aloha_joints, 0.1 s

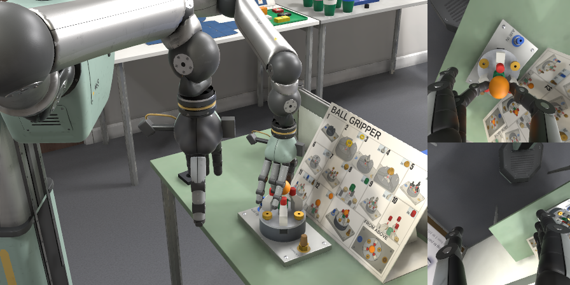R joints 150 62 -130 138 -82 28 69, 361 -303 396, 0 0 -100, 0 100 0, 126, tips 0 -75 145, 23 74 147, 0 74 147, -23 74 147. L joints 91 22 -113 93 -68 0 40, 522 105 146, 0 1 -100, 51 86 0, 32, tips 0 26 144, 23 -78 145, 0 -23 146, -23 -84 143. Torso joints 814. Base. Camera 440 -1092 897, -6 88 -46, 100 5 -4
[1.595, 0.380, -1.969, 1.616, -1.187, 0.004, 0.693, 0.25, 0.000, 0.026, 0.144, 0.023, -0.078, 0.145, 0.000, -0.023, 0.146, -0.023, -0.084, 0.143, 2.625, 1.080, -2.271, 2.415, -1.424, 0.491, 1.204, 1.00, 0.000, -0.075, 0.145, 0.023, 0.074, 0.147, 0.000, 0.074, 0.147, -0.023, 0.074, 0.147, 0.814, 0.000, 0.000, 0.000]

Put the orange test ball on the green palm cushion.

[1.590, 0.379, -1.971, 1.613, -1.183, 0.000, 0.690, 0.14, 0.000, 0.021, 0.143, 0.023, -0.078, 0.145, 0.000, -0.016, 0.144, -0.023, -0.089, 0.140, 2.625, 1.080, -2.271, 2.415, -1.424, 0.491, 1.204, 1.00, 0.000, -0.075, 0.145, 0.023, 0.074, 0.147, 0.000, 0.074, 0.147, -0.023, 0.074, 0.147, 0.814, 0.000, 0.000, 0.000]
